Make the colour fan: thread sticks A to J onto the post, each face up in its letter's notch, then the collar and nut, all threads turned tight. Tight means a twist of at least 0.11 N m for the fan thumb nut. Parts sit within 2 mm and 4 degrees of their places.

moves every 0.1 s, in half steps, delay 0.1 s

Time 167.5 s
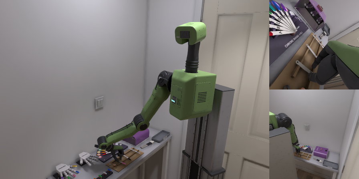C516 R475724561528596493557489581006t515532624i515562625m506543571r490540564e511645551

R500508500
hold
hold
hold
Rt500503501i500497501m500500503r500500502
R500502500
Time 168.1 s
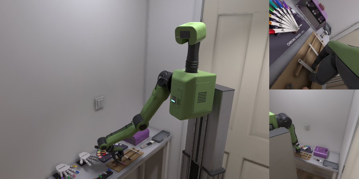C516 R475726561528596493558489581006t515532624i515562625m506543571r490540564e511645551

Rt500504500i500495500
Rt500505500i501493500
Rt500505500i501494500
Rt500502499i500497498m500500499
Rm500500498r500500499
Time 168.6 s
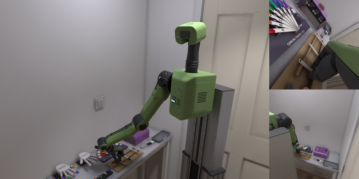C516 R475726561528596493558489581000t515535625i516557627m507543574r490540566e510645550

Rr500500498
Ri500498499m500500498
hold
hold
R500504500
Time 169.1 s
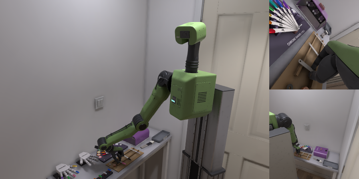C516 R475726561528596493558489581001t515535624i516557625m507544572r490540564e510645550

R500506500
hold
hold
hold
R499486498
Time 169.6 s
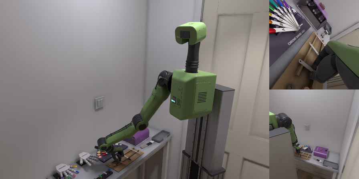C516 R475727561528596493558490581000t514535624i516557625m507544572r490540564e510645550

R500468500500494500500
R495460506489474499500
R492460509477452498500
R491460511471438502500
R489460514474434505500t501502500i500498500
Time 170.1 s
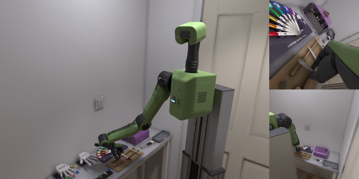C516 R474718562530595489537499593000t515535624i516557625m507544572r490540564e520648559

R484460517480434510500
R478462519484434517500
R468464526491436526500
R460468535495440533500
R452476549499446538500
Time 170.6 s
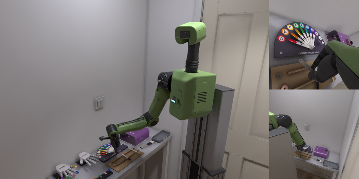C516 R469709567524597491483513598001t515535625i516557626m507544571r490540564e531646572

R453482566502452541500
R465480581506450536500
R482476589511444524500
R495470574518440511500
R502464558521436500500
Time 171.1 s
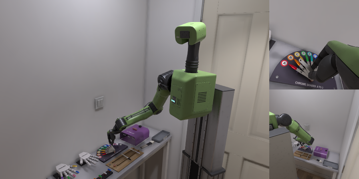C516 R458703585496600500437498577001t515535625i516557626m507544571r490540564e540632597

R505464540524434495500
R507468531524436491500
R507472525525438486500
R509476524527438484500
R511480524526440482500
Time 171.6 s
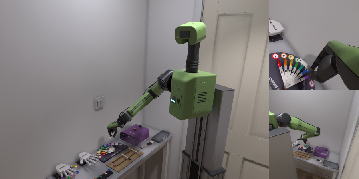C516 R459695596496598519404491528001t515535625i516557626m507544571r490540564e537608615

R511484522525444480500
R506488515520458484500
R505492509512476490500
R503496503505490494500
hold
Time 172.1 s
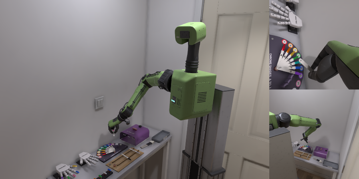C516 R461691602498593536401504485001t515535625i516557626m507544571r490540564e526589619

hold
hold
hold
R500508500e502512499
R500522500e502526499
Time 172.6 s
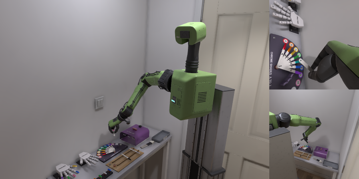C516 R461691602498593536402505483001t515535625i516557626m507544571r490540564e525588619

R500540500e508546500
R498552501e516564499
R498556501e521572500
R498550499502500499500e512560499
R499548498e506554500
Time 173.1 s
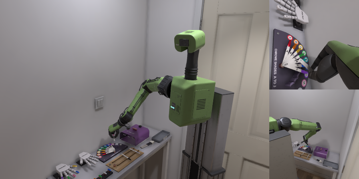C516 R462703602498593536401504483001t515535625i516557626m507544571r490540564e528601619

R498546499e500548500
R498546499499500498500e500546500
R498540499e488532501
R500528500e475510499
Re481498499
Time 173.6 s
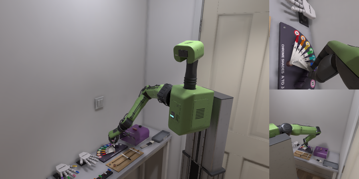C516 R461715602498593537402505483001t515535625i516557626m507544571r490540564e526613619

hold
hold
R502500499
hold
R500502500
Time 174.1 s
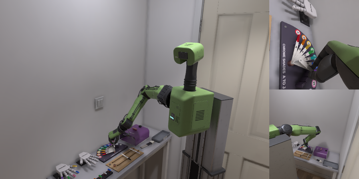C516 R461715602498593537402505483001t515535625i516557626m507544571r490540564e525613619

R500506500
R500510500501498502500
R500510500
R500508500
R500506500498500501500
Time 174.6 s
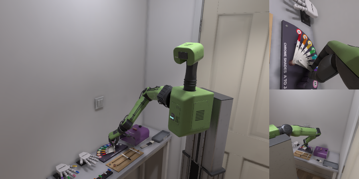C516 R461717602497593537402504482001t515535625i516557626m507544571r490540564e528616619

R500506500
R500506500
R499504498501500502500
hold
hold
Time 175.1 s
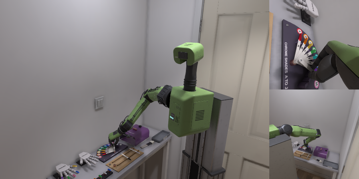C516 R461718602496593536402503482001t515535625i516557626m507544571r490540564e531619618

R500502500
R500504500
R502506499
R502506499
R500506500
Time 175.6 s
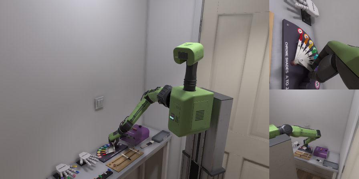C516 R462719602496593536402503482001t515535625i516557626m507544571r490540564e532622618

hold
R500502500
R500502500
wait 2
Rt500501500i500499500
Rt500501500i500501500
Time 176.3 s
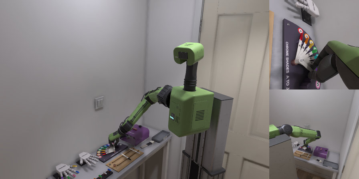C516 R461719602496593536402502482000t515535625i516557626m507544571r490540564e533623618

Rt500499500i500502500
Rt500497500i499504500
Rt500496500i499505500
Rt500494500i499509500m500500501r500500501
Rt500496500i499509500m500500502
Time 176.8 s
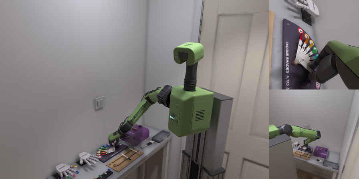C516 R461719602496593536402502482005t515532625i516559625m507544571r490540564e533623618

Rt500498499i499508500r500500502
Ri499506500
Ri500500501m500500501
R500496500i500498500
R499492498i500497500
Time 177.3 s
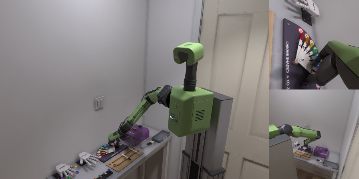C516 R461720602496593536402503482013t515528624i515569625m507544574r490540566e533623618

R499486498
R499484498501500498500
R500482494i500499500
R501478483
R502480477
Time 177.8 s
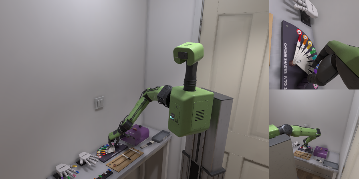C516 R461716601497593537402504482012t515528624i515566625m507543574r490540566e527615619

R500484473
R501488481
R499494490500500500500
hold
hold
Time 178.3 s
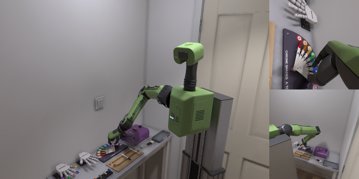C516 R461713596496593537402503482012t515528624i515565625m507543574r490540566e525613619

hold
R500496500
R500486500e498484501
R500470500e504474501
R500456500e500456500
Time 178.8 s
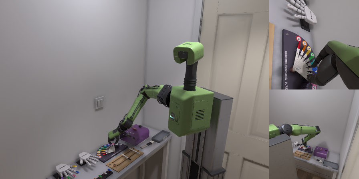C516 R461710596497593537402503482012t515528624i515565625m507543574r490540566e525610619

R502446499e479434498
R502444499e474430497
R500448500e487440498
R500452500e498452501
R502452501e498452501
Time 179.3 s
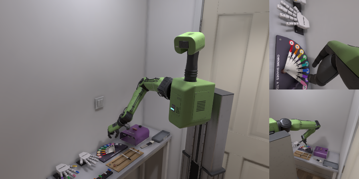C516 R461696596497593537402504483012t515528624i515565625m507543574r490540566e521594618

R502452501e500454500
R502452499e502456499
R500458500e517472501
R500472500e530492502
R502488499e521502502
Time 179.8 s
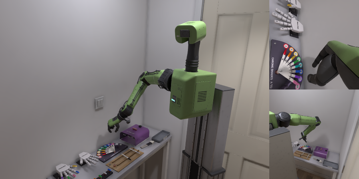C516 R461685596497593537402504482012t515528624i515565625m507543574r490540566e524585619

hold
hold
hold
hold
B500500499
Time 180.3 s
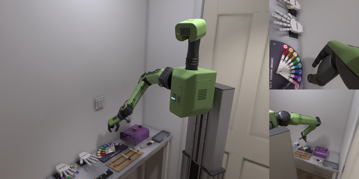C516 R461685596497593537402503482012t515528624i515565625m507543574r490540566e525586619

B500500489
B500500472
R501500502 B500500454
R501500504 B500500443
R503500503 B500500442
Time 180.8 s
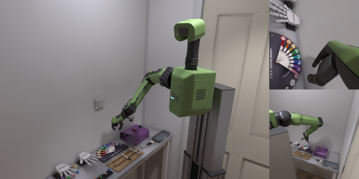C516 R470685607500593537400504491012t515528624i515565625m507543574r490540566e533586622

B500500451
B500500469
R497498497
R494498495
hold
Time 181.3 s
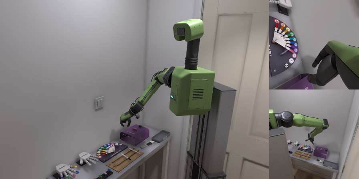C516 R483685621505593536400503504012t515528624i515565625m507543574r490540566e550585628

hold
hold
hold
hold
R503504497495512504500i500498500
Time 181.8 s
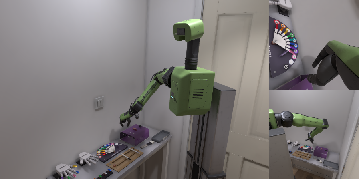C516 R483685620504593536400503503012t515528624i515565625m507543574r490540566e550586628

R508510493490526509500t500504500i501495500
R514518492483544513500
R519524486480558518500
R522530483478568519500t500501500i500497499
R521532479480570516500m500500499r500500499
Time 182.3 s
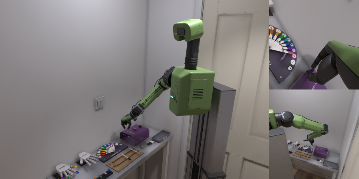C516 R487690617504598520410495544005t515532624i516560625m507544574r490540566e561601623

R519534480481570514500t500499500i500499500m499500500r500500501
R519536480482572511500t500501500i500499500m500500499r500500499
R520536477484574509500m500500499
R522536475486572508500m500500498r500500498
R525538472488572503500i500502500m500500501r500500501
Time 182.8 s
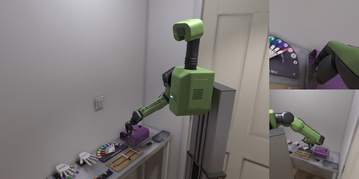C516 R491699611502600504451498587004t515532624i516558625m506544573r490540565e567619612

R527538469491574498500
R526538467496574495500
R525536466497574490500
R525536466500574487500
R523538466506572486500
